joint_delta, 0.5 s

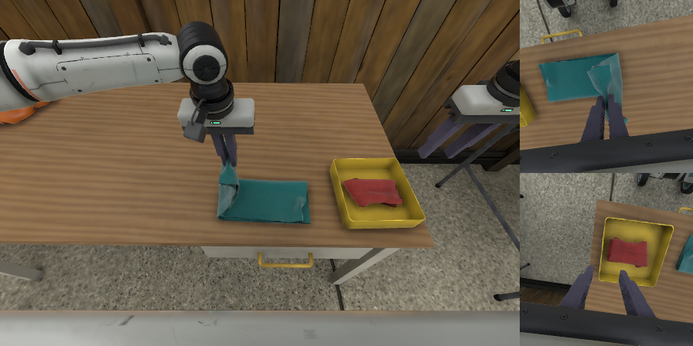R joints 72 68 -66 96 81 -92 26, 481 -408 963, 10 0 -99, 0 100 0, 50. L joints 89 26 -93 98 85 -84 70, 473 71 941, 9 -3 -100, 4 100 -3, 8. Torso joints 393. Base. Head 0 55. Camera 143 0 1351, 58 0 -81, 0 -100 0

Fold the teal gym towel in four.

L477383489423472497543497
